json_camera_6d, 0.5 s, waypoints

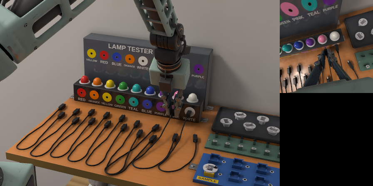R 96 45 1235, 11 66 74, 95 16 -28, 11. Camera 610, 2 -91 -42
{"arm": {"position": [0.096, 0.045, 1.235], "rotation": [0.303, -0.732, 0.611, 0.947, 0.157, -0.281], "gripper": 0.011}}

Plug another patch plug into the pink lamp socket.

{"arm": {"position": [0.099, 0.040, 1.247], "rotation": [0.301, -0.740, 0.602, 0.947, 0.156, -0.282], "gripper": 0.000}}
